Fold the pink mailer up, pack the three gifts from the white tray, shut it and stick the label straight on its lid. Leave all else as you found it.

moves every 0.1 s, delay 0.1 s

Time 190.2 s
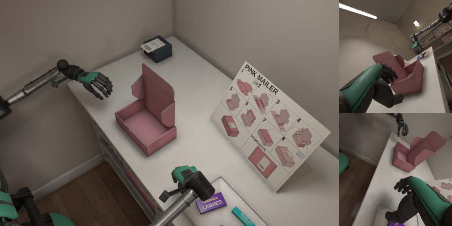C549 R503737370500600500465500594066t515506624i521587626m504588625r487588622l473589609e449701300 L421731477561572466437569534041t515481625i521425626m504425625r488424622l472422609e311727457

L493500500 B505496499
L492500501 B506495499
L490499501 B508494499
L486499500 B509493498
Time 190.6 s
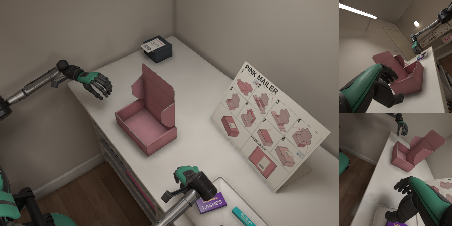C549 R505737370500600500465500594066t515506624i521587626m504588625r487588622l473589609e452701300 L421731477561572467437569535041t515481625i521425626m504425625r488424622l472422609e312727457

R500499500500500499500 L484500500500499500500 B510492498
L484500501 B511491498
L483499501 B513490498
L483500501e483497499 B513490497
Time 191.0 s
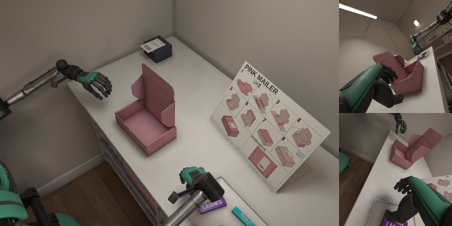C549 R510736369501600500466500594066t515506624i521587626m504588625r487588622l473589609e456701299 L421731477561572467437569534041t515481625i521425626m504425625r488424622l472422609e311727456

L482500501500500500500 B513490498
L481499501 B513490498
L481499501 B513489498
R500500500 L483500501 B512490498
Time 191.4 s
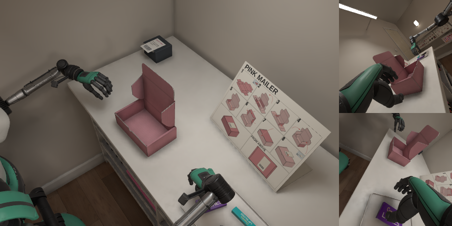C549 R518736367500600500467500594066t515506624i521587626m504588625r487588622l473589609e464701298 L421731477561572467437570534041t515481625i521425626m504425625r488424622l472422609e312726455

L485500500500500500500 B512491498
L486499500 B511492498
L486499501 B509492498
L488500501 B508493499
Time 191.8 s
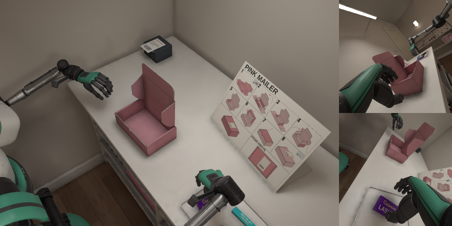C549 R524737366500600500467500594066t515506624i521587626m504588625r487588622l473589609e468701297 L421731477561572467437570535041t515481625i521425626m504425625r488424622l472422609e313726454

L491499500 B507495499
L494500500 B505496499
L496500500
L497500500 B501499500
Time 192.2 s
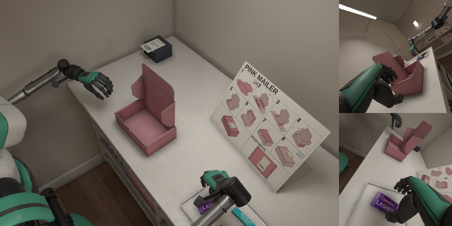C549 R528737366500600500467500595066t515506624i521587626m504588625r487588622l473589609e472701296 L422731477561572466437570535041t515481625i521425626m504425625r488424622l472422609e315726453

hold
hold
L500500500
hold
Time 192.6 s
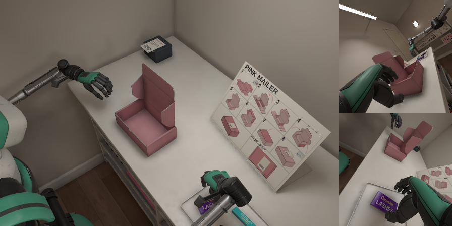C549 R527736366501600500467500595066t515506624i521587626m504588625r487588622l473589609e472701296 L421731477561572466437570535041t515481625i521425626m504425625r488424622l472422609e315726453

hold
R500506500
R500515500
R501526500
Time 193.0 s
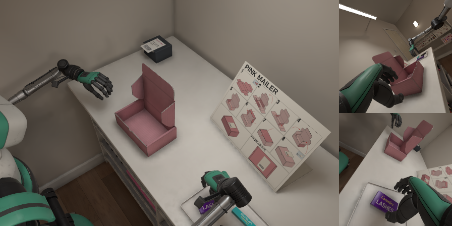C549 R528738366501600500467500595066t515506624i521587626m504588625r487588622l473589609e472701296 L421731477561572466437570535041t515481625i521425626m504425625r488424622l472422609e314726453

R501531500500501501500t500501500r500499500l499500500
R500528500i500499500m500499500l500501500
R500521500t500503500i500498500m500497500r500497500l500499500
R500513499t500503500i500499500m500499500r500497500l500498500
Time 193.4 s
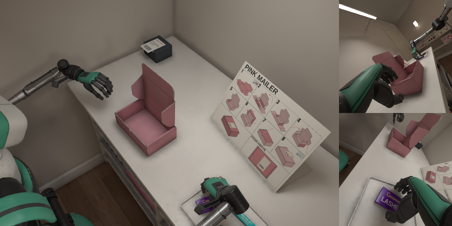C549 R528750366499600500468500595065t515507624i521587626m504587625r487587622l473589609e471705297 L421731477561572466437570535041t515481625i521425626m504425625r488424622l472422609e314726453

R500506499t500508500i500497500m500498500
R500502500t500501500i500500499
R500500500t500506500i500497500m500498500
Rt499501500m500498500r500498500l500499500
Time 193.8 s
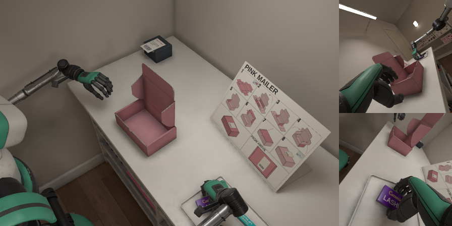C549 R528752366500600500468500595058t515512624i521585625m504585625r487585622l473586610e470707298 L421731477561572466437570535041t515481625i521425626m504425625r488424622l472422609e314726453

Rt500502500i500495500m500495500r500496500l500496500
Rt500503500i500497500m500498500
Rt500501500m500498500r500498500l500500499
Rt500502500i500499500r500499500l500499500
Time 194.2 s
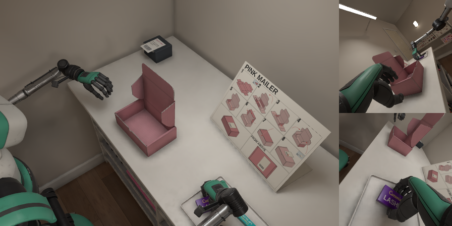C549 R528752366500600500468500595051t515515624i521580625m504581625r487581622l473583609e470707298 L421731477561572466437570535041t515481625i521425626m504425625r488424622l472422609e314726453

Rt500499500m500498500
Rt500502500i500496500m500495500r500496500l500496500
Rt500504500i500498500m500499500
Rt500502500m500498500r500498500l499500500
Rt500503500i500499500r500495500l500496500
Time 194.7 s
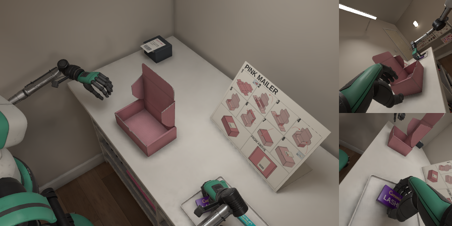C549 R528752366500600500468500595048t515516625i521578625m504579625r487578622l473580609e470707298 L421731477561572466437570535041t515481625i521425626m504425625r488424622l472422609e314726453

Rt500508499i500495500m500497500r500498500
Rt500514498i500492499m500496499
Rt500515497r501498499
Rt500516497i500492499m500495499l500498500
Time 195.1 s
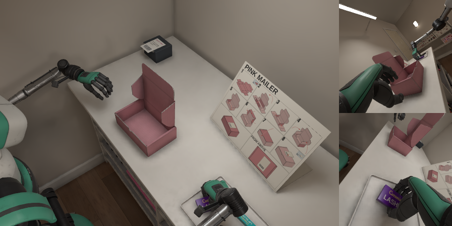C549 R528752366500600500468500595046t516517624i521577625m504578625r487577622l473576609e470707298 L421731477561572466437570535041t515481625i521425626m504425625r488424622l472422609e314726453

R500497500
R500491500t500514498
R500482500r500498500
R500473500
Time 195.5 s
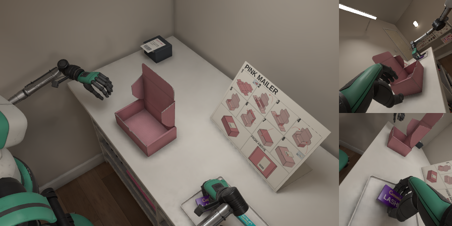C549 R528749366500600500468500595045t516517624i521577625m504577625r488577621l473574609e471706297 L421731477561572466437570535041t515481625i521425626m504425625r488424622l472422609e314726453

R500470500
R499474500
R499484500
R500493500
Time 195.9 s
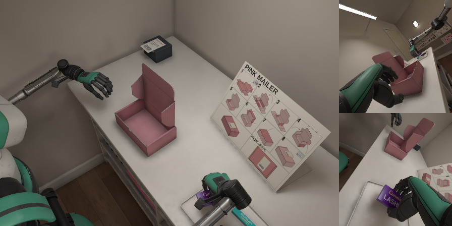C549 R528739366500600500468500595045t516517624i521577625m504577625r488577622l473574609e471703297 L421731477561572466437570535041t515481625i521425626m504425625r488424622l472422609e314726453

R500498500
hold
hold
R495499504500502500500
R489498510500506499500
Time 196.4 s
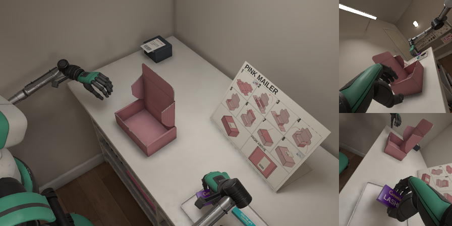C549 R528739366500600500468500595045t516517624i521577625m504577625r488577622l473574609e472702297 L421731477561572466437570535041t515481625i521425626m504425625r488424622l472422609e314726453

R480496518500511499500e495503483
R472494524500515500500e494502480
R465493529501517500500
R463493531501519500500
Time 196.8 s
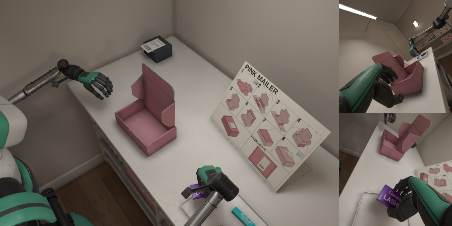C549 R521737372500600499482501598045t516517624i521577625m504577625r488577622l473574609e470703291 L421731477561572466437570535041t515481625i521425626m504425625r488424622l472422609e314726453

R463493532501520500500
R463493532501520500500
R462493532500519500500
R463492532500520500500
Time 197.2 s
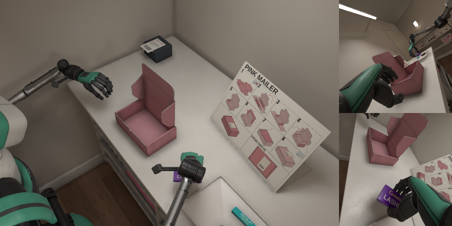C549 R505735385500600500509500600045t516517624i521577625m504577625r488577622l473574609e469705288 L421731477561572466437570535041t515481625i521425626m504425625r488424622l472422609e314726453

R463493533501520500500
R463493533501519500500
R462494534501518500500
R462494536501517500500
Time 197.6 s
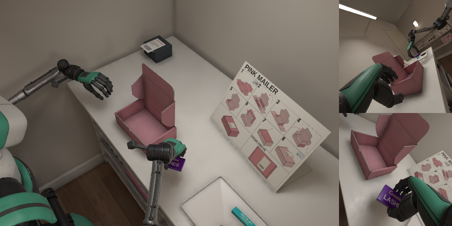C549 R488731400500600500538500592045t516517624i521577625m504577625r488577622l473574609e470708298 L421731477561572466437570535041t515481625i521425626m504425625r488424622l472422609e314726453

R462496538500514500500t499513498m501496499e502504544
R463497541500512500500e500502549
R463499542500510500500e496502552
R465500544500510500500t500513498e492502554
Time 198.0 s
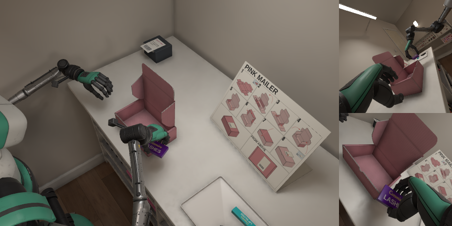C549 R474730414500600500554500584045t515517624i521577625m504577625r488577622l473574609e470709312 L421731477561572466437570535041t515481625i521425626m504425625r488424622l472422609e314726453

R469499546501509500500
R473500549501508500500
R477502551500507500500
R481503552500507499500
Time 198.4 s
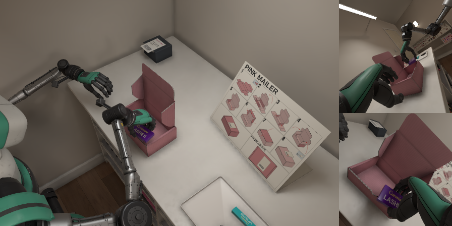C549 R461730433500600500565500576045t515517624i521577625m504577625r488577622l473574609e466709335 L421731477561572466437570535041t515481625i521425626m504425625r488424622l472422609e314726453

R486507550500508499500
R493513545501508500500
R502524535501507500500e480494527
R509534525501506500500e489492516
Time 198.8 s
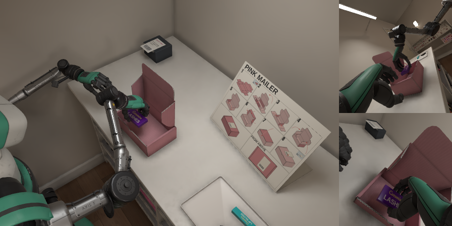C549 R455733453500600499573501569045t515517624i521577625m504577625r488577622l473574609e455706355 L421731477561572466437570535041t515481625i521425626m504425625r488424622l472422609e314726453

R510537514501504500500e496492507
R507535506501502500500e500495502
R504527501501501500500t501511499i500494500m500497500e502497499
R502519500t500507499i500496500m500498500r500499500e502499499
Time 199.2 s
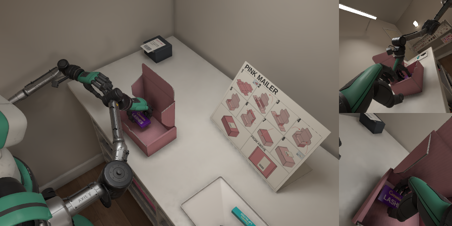C549 R458747461500600499577501564045t515517624i521577625m504577625r488577622l473574609e452703360 L421731477561572466437570535041t515481625i521425626m504425625r488424622l472422609e314725453

R501509500t500503500i500499500m500499500e502498500
R501504499t499500500i500500499m500500499r500501500e502497500
R501501499t500499500i500501500m500501500r500501500l500501500e502497500
Rt500499500i500502500m500502500r500502500l500502500
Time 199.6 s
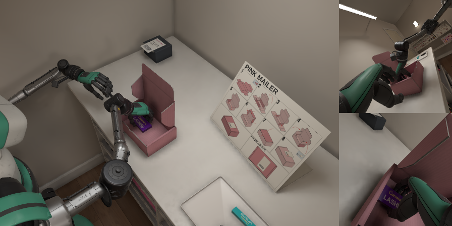C549 R459753461500600500577500564047t515516625i521578626m504578625r487578622l473574609e452702360 L421731477561572466437570535041t515481625i521425626m504425625r488424622l472422609e314726453

Rt500498500i500502500m500503500r500503500l500504500
Rt500496500i500504500m500504500r500505500l500505500
Ri500503500
Rm500501500r500502500l500505500
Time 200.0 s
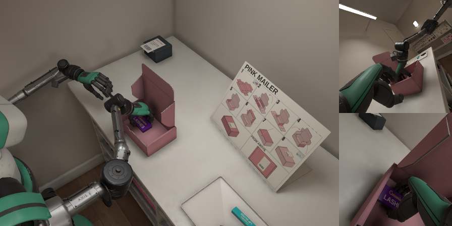C549 R459753461500600500577500564052t515513625i521580625m504581625r487581622l473578609e453702360 L421731477561572466437570535041t515481625i521425626m504425625r488424622l472422609e314726453

Rl500505500
Rt500498500i500502500m500502500r500502500l500506500
hold
hold
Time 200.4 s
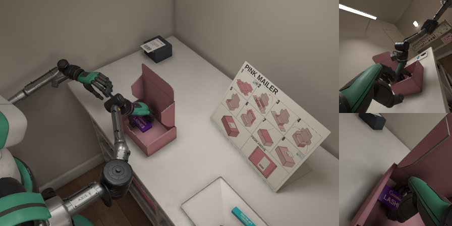C549 R459753461500600500577500564058t515510625i521583626m504583625r487584622l473586609e453702360 L421731477561572466437570535041t515481625i521425626m504425625r488424622l472422609e314726453

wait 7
R499495500
R499488499e503491500
R498477497e506486499
R495468494e509485496
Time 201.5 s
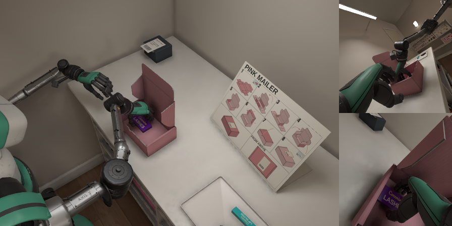C549 R459750461500600500577500564059t515510625i521584626m504584625r487585622l473586609e454699359 L421731477561572466437570535041t515481625i521425626m504425625r488424622l472422609e314726453

R489464486500498500500e513488490
R484465477500495500500e518490482
R481471467500492500500e522493474
R484479460500490500500e523497468
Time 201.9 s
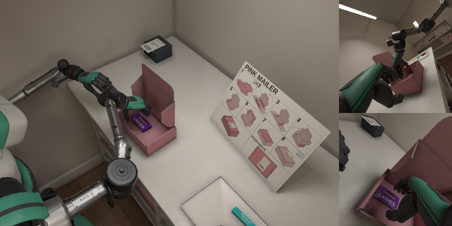C549 R454736454500600500574499567060t515510625i521584626m504584625r487585622l473586609e461694353 L421731477561572466437570535041t515481625i521425626m504425625r488424622l472422609e314726453

R497487457500490500500e524500461
R511492456499491501500e523500455
R525497456499492501500e522501450
R533498456499492501500
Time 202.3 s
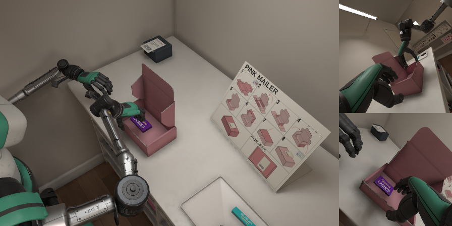C549 R454731436501600501565499576060t515509625i521584626m504584625r487585622l473586609e470694335 L421731477561572466437570535041t515481625i521425626m504425625r488424622l472422609e314726453

R536500455499492500500
R536499456499492500500
R536500456499492500500
R536500456499493500500t500499500i500501500m500501500r500501500l499501500e502495446
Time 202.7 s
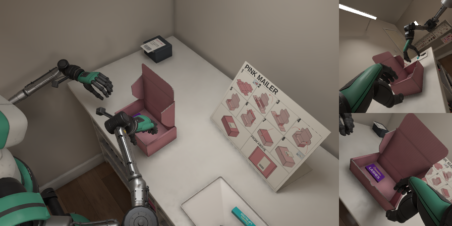C549 R467731421501600501557499582060t515509625i521584626m504584625r487585622l473586609e474695317 L421731477561572466437570535041t515481625i521425626m504425625r488424622l472422609e314726453

R536500456499493500500e498493448
R537500457499494501500t500498500i500502500m500502500r500502500l500502500e495492451
R537502457500494501500r500501500l500501500
R537503457500495500500t500498500i500502500m500502500r500502500l500501500
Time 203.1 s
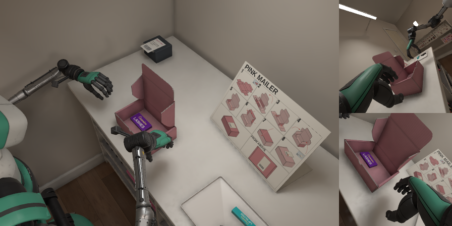C549 R481731403500600500548500588061t515509625i521585626m504585625r487586622l472588609e474693296 L421731477561572466437570535041t515481625i521425626m504425625r488424622l472422609e314726453

R537504458499495500500r500501500
R537504458499495500500r500501500l500501500
R537504457500495500500t500499500
R536504457500495500500t500498500i500502500m500501500r500502500l500501500
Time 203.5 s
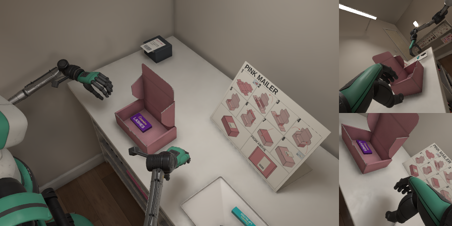C549 R499732383500600500541500591065t515507625i521587626m504587625r487587622l472590609e468690277 L421731477561572466437570535041t515481625i521425626m504425625r488424622l472422609e314726453

R537503457500495500500
R537504458499495501500t500498500m500502500r500502500l500502499
R537504458499495501500
R537505457499495500500t500498500i499501500m500502500r500501500
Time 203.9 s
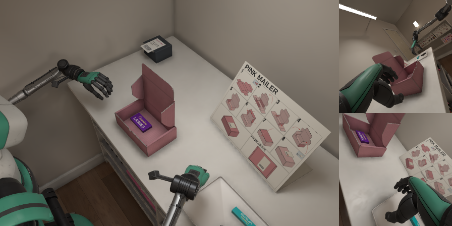C549 R514734366500600500534500594068t515505625i522588626m504588625r487589622l473589609e464689270 L421731477561572466437570535041t515481625i521425626m504425625r488424622l472422609e314726453

R537504457500495500500t500499500
R536504457500495500500t500498500i500502500m500502500r500502500l499504499e498497497
R535503460500495500500e500498501
R532502463500496499500e504500505
